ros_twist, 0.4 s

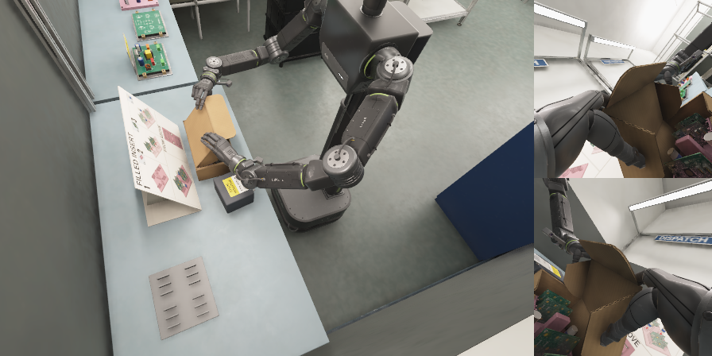R 591 -108 1018, 46 66 -59, 26 54 80, 75, tips 12 -5 105, 19 84 105, 5 81 106, -8 34 54, -18 33 48. L 595 79 1018, 43 -68 -59, -23 55 -80, 77, tips 12 5 105, 17 -84 105, 3 -85 105, -11 -85 102, -23 -84 88. Base. Camera 680 694 1839, -23 -45 -86, -94 35 7

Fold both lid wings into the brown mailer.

right_twist: {linear: {x: -0.010, y: 0.002, z: -0.015}, angular: {x: -0.04, y: -0.12, z: 0.02}}
right_gripper: {position: 0.074}
right_thumb: {thumb_x: 0.000, thumb_y: 0.000, thumb_z: 0.000}
right_index: {index_x: 0.000, index_y: 0.000, index_z: 0.000}
right_middle: {middle_x: 0.000, middle_y: 0.000, middle_z: 0.000}
right_ring: {ring_x: 0.000, ring_y: 0.000, ring_z: 0.000}
right_little: {little_x: 0.000, little_y: -0.003, little_z: 0.002}
left_twist: {linear: {x: -0.011, y: -0.001, z: -0.015}, angular: {x: 0.05, y: -0.13, z: 0.00}}
left_gripper: {position: 0.077}
left_thumb: {thumb_x: 0.003, thumb_y: 0.001, thumb_z: -0.001}
left_index: {index_x: 0.000, index_y: 0.000, index_z: 0.000}
left_middle: {middle_x: 0.000, middle_y: 0.000, middle_z: 0.000}
left_ring: {ring_x: 0.000, ring_y: 0.000, ring_z: 0.000}
left_little: {little_x: 0.000, little_y: 0.000, little_z: 0.000}
cmd_vel: {linear: {x: 0.000, y: 0.000}, angular: {z: 0.000}}
